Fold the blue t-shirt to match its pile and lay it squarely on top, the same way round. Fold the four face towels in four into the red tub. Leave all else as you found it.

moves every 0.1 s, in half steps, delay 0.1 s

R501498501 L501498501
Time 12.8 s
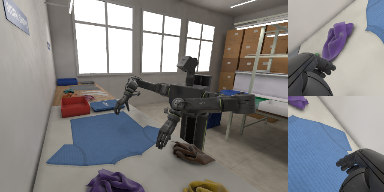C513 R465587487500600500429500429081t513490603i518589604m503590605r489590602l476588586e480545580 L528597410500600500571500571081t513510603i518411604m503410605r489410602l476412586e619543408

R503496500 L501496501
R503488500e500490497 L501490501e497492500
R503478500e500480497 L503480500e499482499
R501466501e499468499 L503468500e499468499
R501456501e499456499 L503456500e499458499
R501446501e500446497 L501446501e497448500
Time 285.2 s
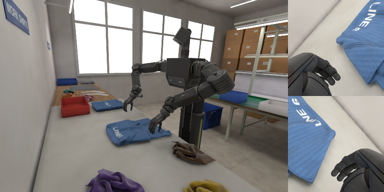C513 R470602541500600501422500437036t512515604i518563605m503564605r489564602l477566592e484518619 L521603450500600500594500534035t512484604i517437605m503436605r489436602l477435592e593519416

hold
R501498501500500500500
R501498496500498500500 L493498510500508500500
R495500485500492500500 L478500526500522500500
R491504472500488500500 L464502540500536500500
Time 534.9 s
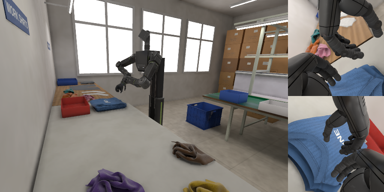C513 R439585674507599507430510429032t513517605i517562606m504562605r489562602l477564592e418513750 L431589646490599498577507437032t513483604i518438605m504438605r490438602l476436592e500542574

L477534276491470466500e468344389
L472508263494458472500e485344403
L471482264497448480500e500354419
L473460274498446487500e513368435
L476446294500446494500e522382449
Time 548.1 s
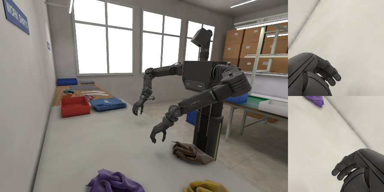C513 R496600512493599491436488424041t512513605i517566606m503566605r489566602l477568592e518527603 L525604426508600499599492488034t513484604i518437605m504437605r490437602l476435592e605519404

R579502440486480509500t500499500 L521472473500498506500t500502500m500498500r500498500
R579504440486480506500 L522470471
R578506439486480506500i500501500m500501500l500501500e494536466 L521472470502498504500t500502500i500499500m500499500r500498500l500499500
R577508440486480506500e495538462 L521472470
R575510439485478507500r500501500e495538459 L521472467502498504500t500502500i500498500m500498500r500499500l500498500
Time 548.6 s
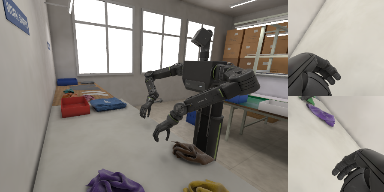C513 R510601500490598481447479418042t512512605i517566606m503567605r489567602l477569592e517535597 L528599421506600500599494489038t513486604i518436605m504436605r489435602l476434592e612516401

R572512439486478509500e499544458 L525472466r500499500
R571512441486478509500t500499500i500501500e502546458 L525474466499498504500t500502500i500498500r500498500l501498500
R569512439486480509500e503548456 L526474464499500504500
R567512439486480506500m500501500r500501500l500501500 L526474464499500504500t500502500i500498500m500499500r500498500l500498500
R565514438486480506500 L527474463502500504500l500499500
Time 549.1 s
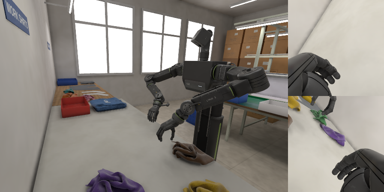C513 R526604486488594470462467413044t512511605i518567606m503567605r489568602l477570592e517544588 L533593412502600499599498490042t512488604i518433605m504434605r489433602l477431592e620513399

R564514439486480506500 L526474461502498504500i500498500m500498500r500498500l500498500
R562514438485480507500 L527474460t500501500r500499500l500499500
R561516439485480507500e513542449 L529474461500498503500
R560516438486480506500e517542447 L530474460500502503500
R558518437485482505500e520544447 L530474460499504501500
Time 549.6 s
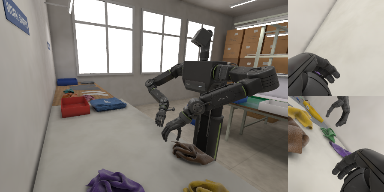C513 R537607474489591460475458413044t512511605i518567606m503568605r489568602l477570592e520553578 L538588405500600500600500490045t512489604i518432605m504432605r489432602l477430592e629512398

R555522437485484505500e527548449 L532474455500506500500
R554524438483486503500e531550450 L534476455500508500500
R552526439484486502500 L537476453500508500500
R552528439484484502500 L540476452500508500500
R551530438484484502500 L541476451500508500500
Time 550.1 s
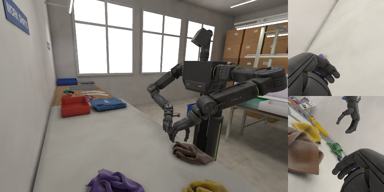C513 R549612459492585448487448416044t512511605i518567606m503568605r489568602l477570592e526563568 L546583394500600500599500485045t512489604i518432605m504432605r489432602l477430592e637512398

R547530440486486503500 L541478454500508500500
R534522458489490503500 L530484468
hold
L506494497
hold
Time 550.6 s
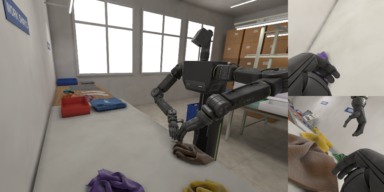C513 R554616451494582443492443418044t512511605i518567606m503568605r489568602l477570592e533570563 L551581388500600500598501482045t512489604i518432605m504432605r489432602l477430592e642513398

hold
hold
hold
hold
R500498503 L499498504
hold
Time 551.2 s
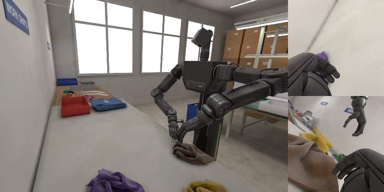C513 R554616452494582443492443418044t512511605i518567606m503568605r489568602l477570592e533570563 L550581388500600500598500482045t512489604i518432605m504432605r489432602l477430592e642513398

hold
R500498503
hold
R500498503
L502498504
R497502497499498499500
R493508490497496500500
R488512483494492500500
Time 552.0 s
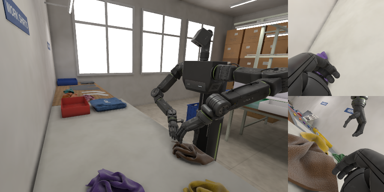C513 R554616451495582443492442419044t512511605i518567606m503568605r489568602l477570592e534570563 L550581388500600500598500482045t512489604i518432605m504432605r489432602l477430592e641513398

R487510479494492500500
R488508478494492500500
R491504475e509506479
R494502475e508502474
R495500473497500500500e505500472
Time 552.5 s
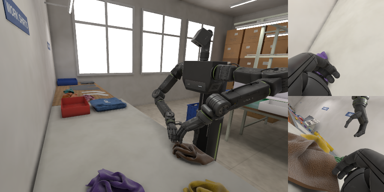C513 R551618446498580440497440420044t512511605i518567606m503568605r489568602l477570592e536572559 L550581388500600500598500482045t512489604i518432605m504432605r489432602l477430592e642513398

R497498472e508502472
R499498472
R501498470
R504498470499500501500
R504500476t501502500i500499500r500495500l500496500
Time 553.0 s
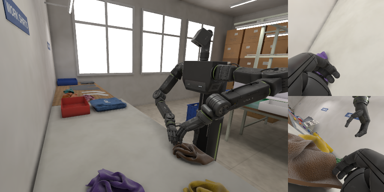C513 R551618440498579439496439421044t512511605i518567606m503568605r489568602l477570592e538573554 L550581388500600500598500482045t512489604i518432605m504432605r489432602l477430592e642513398

Rt501509499i500495499m500498500r500494500l500494500
R501500499t500504500i500496500m500495500r500496500l500497500
R500500506t500506500i500497500m500498500r500496500l500496500
R500500508t500500501i500499500m500499500r500498500l500500499
R500500508t500499500m500499500r500497500l500497500
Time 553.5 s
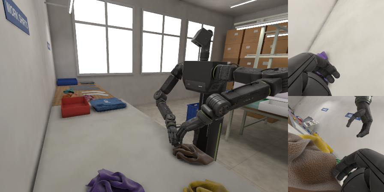C513 R551618438497579439497439421034t513518605i517563605m503565605r489562602l477564592e539573552 L550581388500600500598500482045t512489604i518432605m504432605r489432602l477430592e642513398

R502500507t500505499i500496500m500497500r500496500l500496500
R502500507t501514497i500492499m500495500r500496500l500495500
R503500508t502521494i500488498m500494499
R502500510t502518495i500489498m500494499r500497500l500497500
R502500510t501513496i500492498m500494499r500496500l500496500
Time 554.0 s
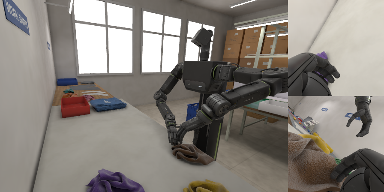C513 R551619439497579439497439421008t514535600i517552604m503559604r489557602l477559592e539574553 L550581388500600500598500482045t512489604i518432605m504432605r489432602l477430592e642513398

R500500508i500495499m500495499r500496500l500495500
R500500508t500506498i500495498m500495499r500495500l500495500
R500500508t500506498i500494498m500496499r500496500l500496500
R500500508t500507498i500493499l500497500
R500500508m500498500r500498500
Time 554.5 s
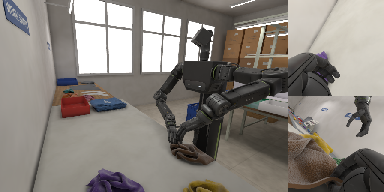C513 R551619440497579439497439421002t515538600i518551604m503552603r489551602l477553592e539574555 L550581388500600500598500482045t512489604i518432605m504432605r489432602l477430592e642513398

R502498507t500507497i499492498m500497500r500498500l500498500
Rt500508496i499491497m500497500r500497500l500498500
R502496504t500509496m500496499l500498500
R500494503i500490497
Rr500499500l500499500
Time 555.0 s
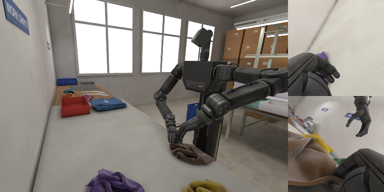C513 R551619441497579439497439421000t514537601i517551605m503550604r489548602l476550592e539574555 L550581388500600500598500482045t512489604i518432605m504432605r489432602l477430592e642513398

R501494501t500510496r500499500l500499500
Rl501498500
Rm500497500r500499500
Rt500511495i499489496r500499500
Rl500499500
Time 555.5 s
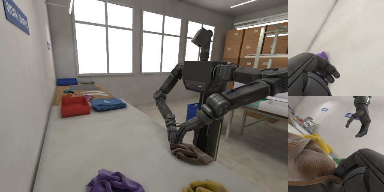C513 R551618441497579439497439421000t514537601i517550605m503549604r489546602l477547592e538574555 L550581388500600500598500482045t512489604i518432605m504432605r489432602l477430592e642513398

Rr500499500
Rm500497498
R499494504r500499500
R489474506500504500500
R479452510503508500500m501497499
R469436512504510498500
R466430515507512498500e432432496
R461426515507512498500e435430499
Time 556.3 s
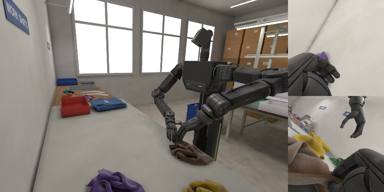C513 R547610442495580440492440420000t514537601i517550605m504549604r489545602l477547592e530566556 L550581388500600500598500482045t512489604i518432605m504432605r489432602l477430592e641513398

R459424516506512500500e441430498
R454424517506514500500
R454424517506514500500
R447424518504516498500
R442424517504516498500
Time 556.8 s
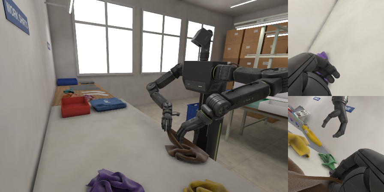C513 R538595445489583445484444419000t514537601i517550605m504549604r489545602l477547592e519553557 L550581388500600500598500482045t512489604i518432605m504432605r489432602l477430592e642513398

R437424517504518498500
R435424518504518498500e465430511
R434424520504518498500e468428511
R434424520504518498500e471428511
R434422520506518500500e475432512
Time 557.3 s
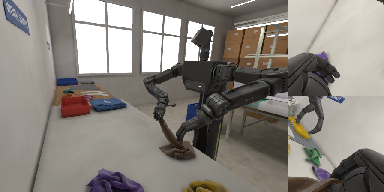C513 R525581448484584448474446420000t514537601i517550605m504549604r489545602l477547592e512539560 L550581388500600500598500482045t512489604i518432605m504432605r489432602l477430592e642513398

R437420520506518500500e478432515
R440418520507518498500
R445416520504516498500
R448414519504516498500
R452412521501516499500
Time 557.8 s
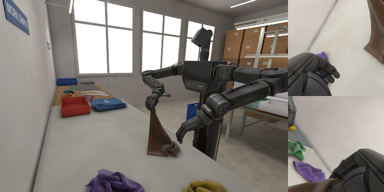C513 R513565452479586454464450421000t514537601i517550605m504549604r489545602l477547592e508526563 L550581388500600500598500482045t512489604i518432605m504432605r489432602l477430592e642513398

R454408522500516500500e492438514
R457408522500516500500e493434516
R458404521500516500500
R458404521500516500500
R461402521500516500500
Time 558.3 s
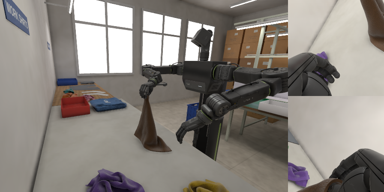C513 R503547456475587457455450426000t514537601i517550605m504549604r489545602l477547592e507513566 L550581388500600500598500482045t512489604i518432605m504432605r489432602l477430592e642513398

R462400519499516501500e502442513
R464398521499516501500e504438510
R466396521499516501500
R468396522500514500500
R472400520500514500500
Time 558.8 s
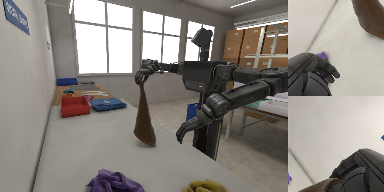C513 R494524460469586460447450432000t514537601i517550605m504549604r489545602l477547592e508501569 L550581388500600500598500482045t512489604i518432605m504432605r489432602l477430592e642513398

R482426516500510500500
hold
R497484506
hold
hold
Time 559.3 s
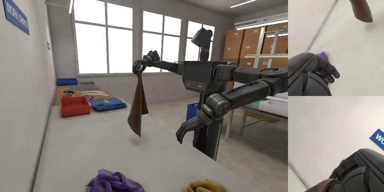C513 R492515461468587462444450434000t514537601i517550605m504549604r489545602l477547592e509497569 L550581388500600500598500482045t512489604i518432605m504432605r489432602l477430592e642513398

hold
hold
hold
R502500504
hold
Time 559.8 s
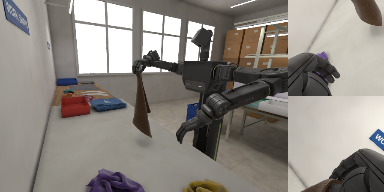C513 R492515461468587462444450434000t514537601i517550605m504549604r489545602l477547592e509497569 L550581388500600500598500482045t512489604i518432605m504432605r489432602l477430592e642513398

hold
hold
hold
R502498504
hold
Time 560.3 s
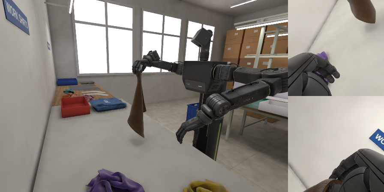C513 R492515462468587462444450434000t514537601i517550605m504549604r489545602l477547592e509497569 L550581388500600500598500482045t512489604i518432605m504432605r489432602l477430592e642513398

hold
hold
hold
hold
hold
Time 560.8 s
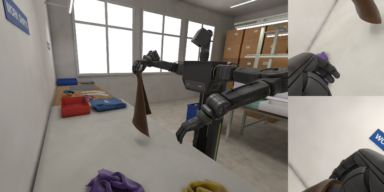C513 R492515462468587462444450434000t514537601i517550605m504549604r489545602l477547592e509497569 L550581388500600500598500482045t512489604i518432605m504432605r489432602l477430592e642513398

hold
hold
hold
hold
hold
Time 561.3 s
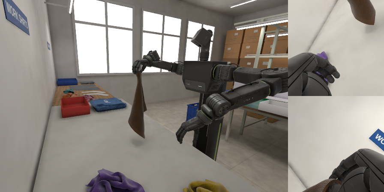C513 R492515462468587462444450434000t514537601i517550605m504549604r489545602l477547592e509497569 L550581388500600500598500482045t512489604i518432605m504432605r489432602l477430592e642513398

hold
hold
hold
hold
hold
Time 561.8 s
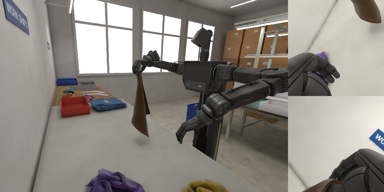C513 R492515462468587462444450434000t514537601i517550605m504549604r489545602l477547592e509497569 L550581388500600500598500482045t512489604i518432605m504432605r489432602l477430592e642513398

hold
hold
hold
hold
hold
